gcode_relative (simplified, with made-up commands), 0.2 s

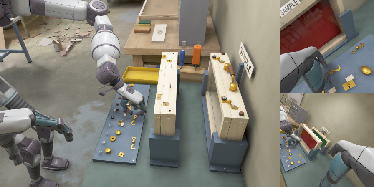R 620 -516 347, 25 15 -96, 84 46 29, 119, tips 21 -14 152, 30 130 154, 6 130 155. L 756 -47 23, 0 0 -100, -100 6 0, 7, tips 24 -38 133, 27 -78 135, 9 -54 93. Base. Camera 952 -829 783, -16 77 -62, 99 15 -6

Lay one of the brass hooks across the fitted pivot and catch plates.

G4 P0
